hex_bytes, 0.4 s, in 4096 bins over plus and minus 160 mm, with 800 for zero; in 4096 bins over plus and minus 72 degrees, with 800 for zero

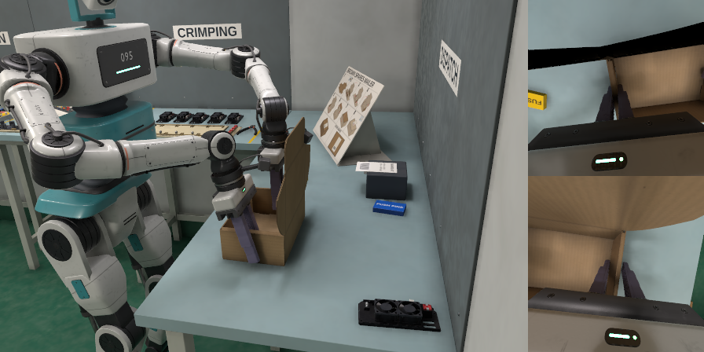R -45 539 860, 26 96 -8, -28 0 -96, 29. L 11 529 1082, 0 100 0, -27 0 -96, 9. Base. Camera 564, -2 38 92, 100 5 0

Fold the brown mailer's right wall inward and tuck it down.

8007FE7F780A8007FB881800800800800800800FF7800800800
